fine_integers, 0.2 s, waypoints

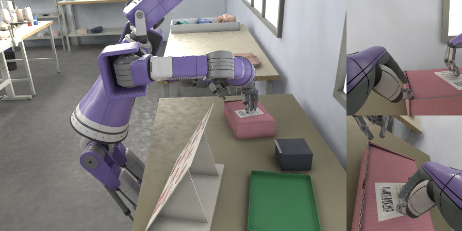R 539 94 902, 5 -3 -100, 41 91 0, 11, tips 15 34 124, 21 60 125, 4 60 125, -13 60 121. L 459 259 907, 56 -48 -67, -83 -27 -50, 5, tips 15 -32 125, 16 -61 125, 6 -44 74, -10 -40 66. Base. Camera 246 -1370 1579, -3 90 -43, 100 1 -5
53869,9384,90202,6414,30166,-212,1070,1491,3410,12419,2110,5990,12497,385,5969,12538,-1272,6036,12148,45890,25934,90733,-21464,18939,-12630,515,1545,-3222,12470,1581,-6110,12511,611,-4363,7396,-984,-4045,6577,0,0,0

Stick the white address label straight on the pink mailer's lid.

51948,8537,90123,6562,30293,-297,1086,1509,3399,12417,2111,6050,12490,383,5961,12540,-1274,6029,12150,46525,27975,89603,-21202,20410,-11222,539,1574,-3205,12403,1583,-6101,12506,628,-4364,7383,-1043,-4029,6585,2,13,0
